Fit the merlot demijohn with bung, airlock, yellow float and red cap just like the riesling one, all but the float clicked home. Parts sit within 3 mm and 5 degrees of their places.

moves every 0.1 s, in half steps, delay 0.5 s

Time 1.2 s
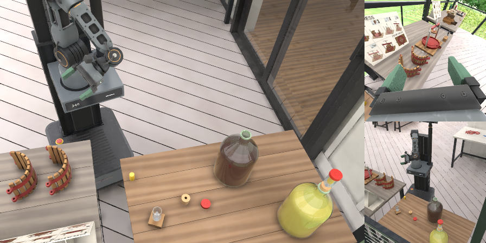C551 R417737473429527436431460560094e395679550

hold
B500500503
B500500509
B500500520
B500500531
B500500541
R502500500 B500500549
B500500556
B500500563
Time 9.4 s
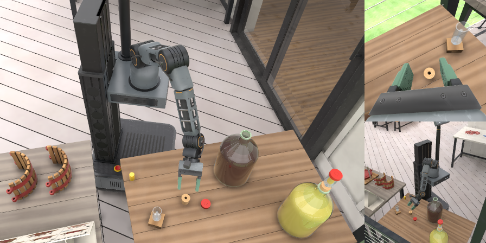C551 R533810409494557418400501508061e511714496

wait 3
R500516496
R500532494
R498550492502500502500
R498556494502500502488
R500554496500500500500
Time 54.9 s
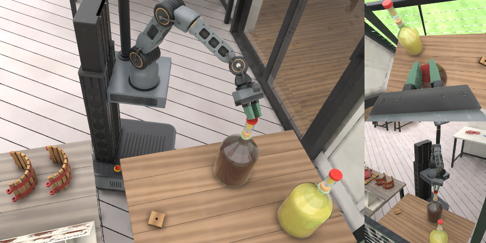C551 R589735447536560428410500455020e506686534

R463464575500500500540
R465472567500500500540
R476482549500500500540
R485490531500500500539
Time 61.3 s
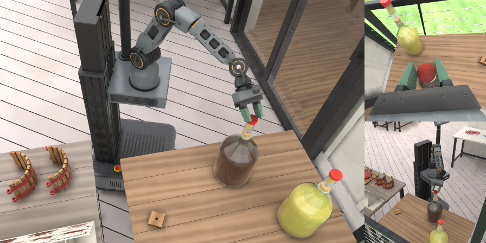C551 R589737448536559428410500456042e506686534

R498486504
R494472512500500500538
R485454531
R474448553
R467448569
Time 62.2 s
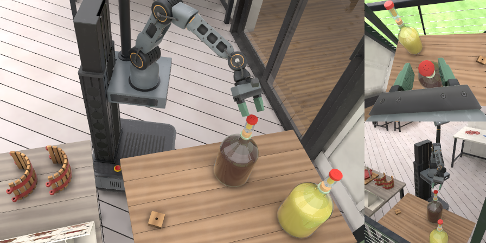C551 R585728456536559428410500456058e500683539

R487490528
R493498514
R498500504
hold
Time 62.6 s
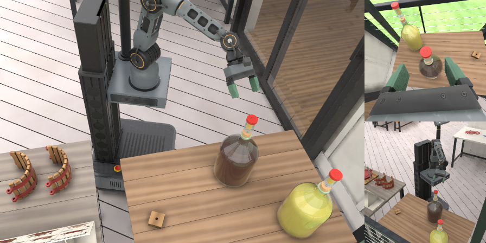C551 R578721468536559428410500456090e489680548

hold
hold
hold
hold
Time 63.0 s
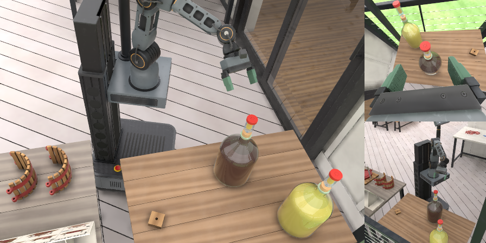C551 R577720472536559428410500456094e486680550

hold
hold
hold
hold
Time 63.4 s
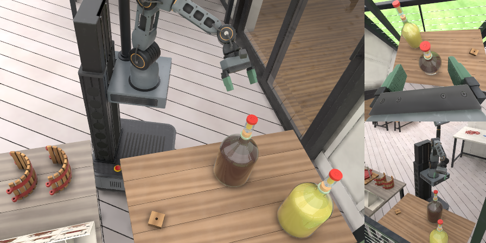C551 R577720472535559428410500456094e486680550

hold
hold
hold
hold
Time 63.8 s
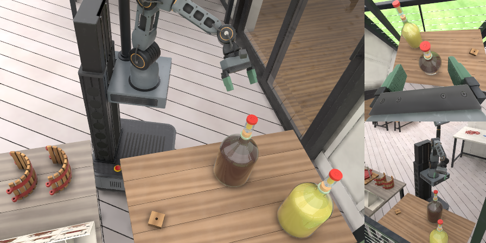C551 R577720472535559428410500456094e486680550

done
